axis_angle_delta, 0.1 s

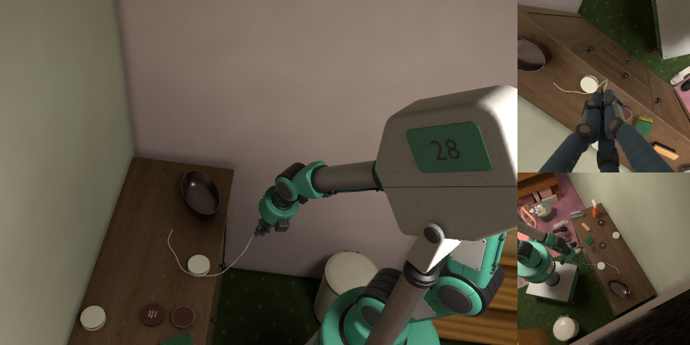R 453 33 1111, 27 4 -96, -87 -42 -26, 4. Camera -114 807 2440, 41 -53 -74, -73 -68 8

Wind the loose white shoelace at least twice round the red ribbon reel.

position: 2.6 -4.0 -0.8; rotation: -1.00 -0.02 0.00 2.7; gripper: 0.0
